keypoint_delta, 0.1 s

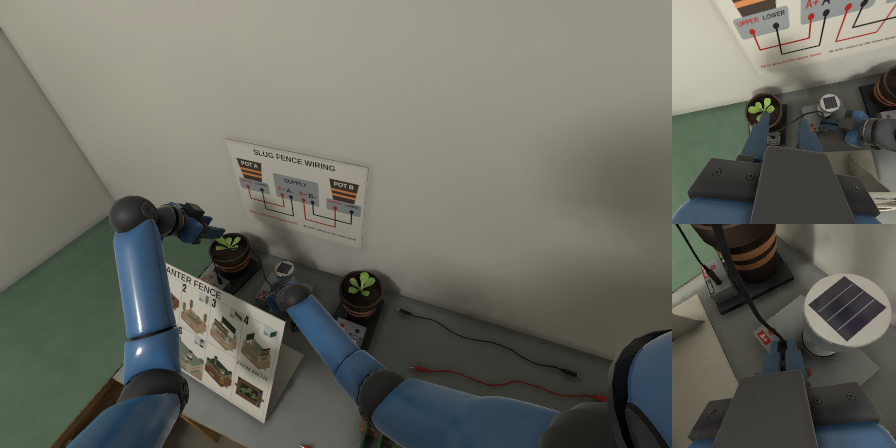R -196 815 533, -43 72 54, 78 0 62, 11. L -320 537 551, 25 74 62, 76 25 -60, 40. Base. Camera 1732, 0 69 72, 100 0 0

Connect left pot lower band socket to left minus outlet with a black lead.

R499512501511506502494506489 L498502504500501499500501499 B500500500
